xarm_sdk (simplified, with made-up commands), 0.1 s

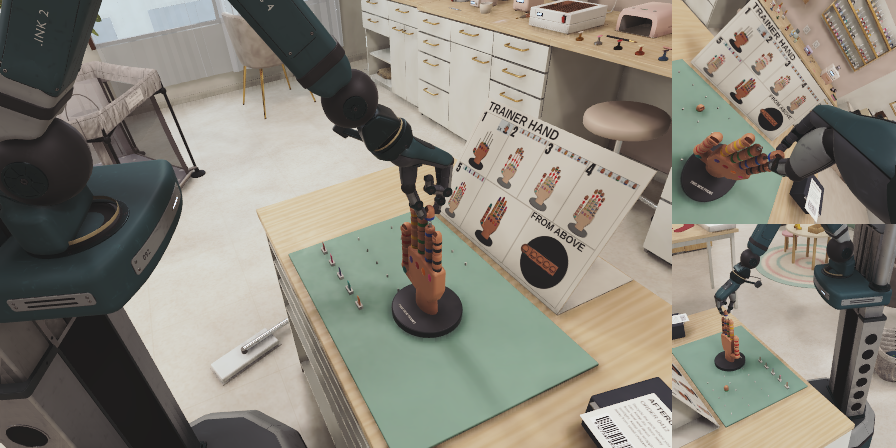R 568 96 261, 5 -13 -99, 94 35 0, 4, tips 15 33 124, 16 59 125, 6 45 63. Base. Camera 465 -512 685, -7 81 -58, 99 0 -12
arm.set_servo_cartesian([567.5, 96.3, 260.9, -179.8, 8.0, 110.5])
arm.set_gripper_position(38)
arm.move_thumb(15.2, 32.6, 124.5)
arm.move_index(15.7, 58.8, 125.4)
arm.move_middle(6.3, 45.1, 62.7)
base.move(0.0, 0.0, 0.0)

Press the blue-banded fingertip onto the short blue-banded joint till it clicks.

arm.set_servo_cartesian([568.8, 99.3, 254.8, -179.8, 8.1, 110.3])
arm.set_gripper_position(0)
arm.move_thumb(19.2, 60.6, 113.4)
arm.move_index(20.7, 33.8, 114.4)
arm.move_middle(6.3, 45.1, 63.7)
base.move(0.2, 0.0, 0.0)
